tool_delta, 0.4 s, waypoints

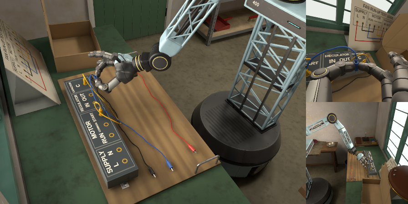R -176 713 825, -88 47 5, -10 -29 95, 5, tips 0 -17 158, 30 96 176, 0 11 161, -30 94 176. Camera 847, 5 71 70, 100 -7 0

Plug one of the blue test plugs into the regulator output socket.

R507482522480521539495t500516490i500499501m500474481r500500500
